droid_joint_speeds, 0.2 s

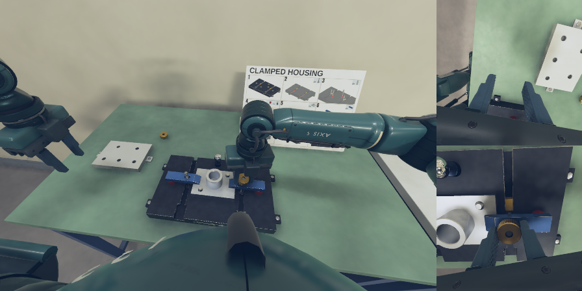R joints 83 23 -90 110 -97 89 -104, 375 -33 89, -1 1 -100, 19 -98 -1, 33. L joints 100 92 -89 123 96 -100 121, 319 401 183, -1 0 -100, 100 -2 -1, 42. Torso joints 423. Base. Head 7 46. Camera 109 9 492, 69 8 -72, 12 -99 0

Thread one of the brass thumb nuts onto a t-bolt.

[-0.08, 0.00, 0.08, -0.01, -0.04, 0.07, 2.03, 1.00, 0.00, 0.00, 0.00, 0.00, 0.00, 0.00, 0.00, 0.62, 0.000, 0.000, 0.000, 0.00, 0.00, 0.00]
